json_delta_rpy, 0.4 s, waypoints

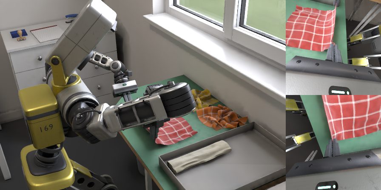R 319 -117 66, 0 14 -99, 100 0 0, 2. L 321 113 65, -7 -78 -63, -100 9 0, 2. Base. Camera -151 -1078 875, 35 79 -50, 90 -44 -5

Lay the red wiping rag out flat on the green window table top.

{"right": {"position": {"x": -17.1, "y": -0.2, "z": -36.6}, "grip": 0.00}, "left": {"position": {"x": -16.8, "y": 0.6, "z": -36.8}, "rotation": {"roll": 0.1, "pitch": 0.1, "yaw": 0.0}, "grip": 0.00}}
